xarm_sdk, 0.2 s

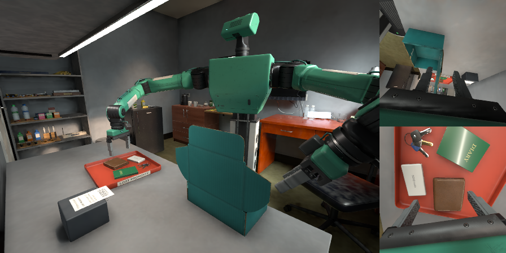R 515 -518 92, 0 -1 -100, 100 9 0, 106. L 691 268 216, -16 -63 -76, 97 -25 0, 44. Base. Camera 1099 256 429, -84 -48 -23, -49 87 -2
right.set_servo_cartesian([514.9, -518.1, 92.3, -179.8, 0.8, 95.1])
right.set_gripper_position(819)
left.set_servo_cartesian([690.8, 268.4, 216.1, -180.0, 40.3, 75.4])
left.set_gripper_position(344)
base.move(0.0, 0.0, 0.0)

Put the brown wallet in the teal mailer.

right.set_servo_cartesian([531.9, -542.3, 71.0, -179.3, -0.1, 85.1])
left.set_servo_cartesian([690.9, 268.4, 216.0, -180.0, 40.3, 75.4])
